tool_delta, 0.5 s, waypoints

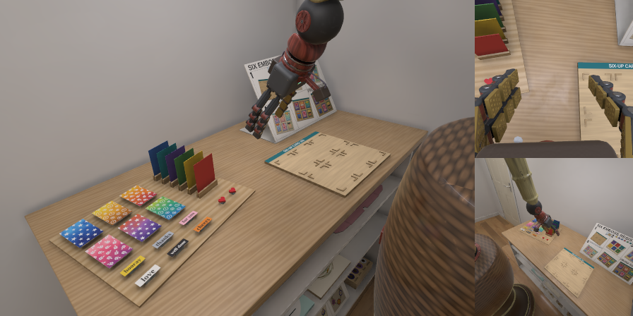R 62 286 695, -29 85 44, 69 -13 71, 92. Base. Camera 489, -2 49 87, 100 5 0

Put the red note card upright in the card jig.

R493390579516570500495 B500500500
